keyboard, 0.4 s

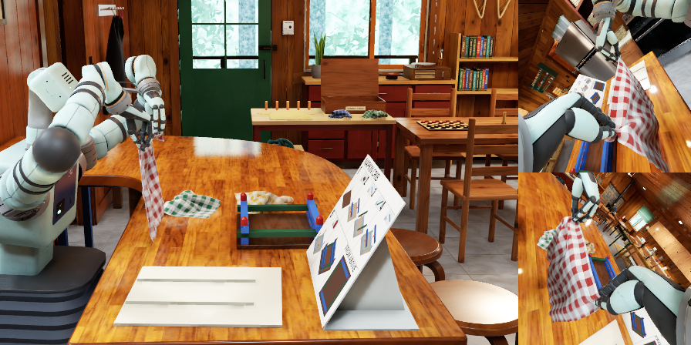R -294 337 1608, 4 100 3, 81 -5 59, 0, tips 12 38 103, 18 42 106, 3 39 105. L -286 338 1825, 8 99 -11, -55 14 82, 0, tips 11 -34 105, 18 -41 105, 4 -42 107. Base. Camera 1626, 0 24 97, 100 0 0

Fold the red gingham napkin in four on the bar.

R> a50 f8 w1 k1 q4 j1 L> a50 f8 i4 e3 j3
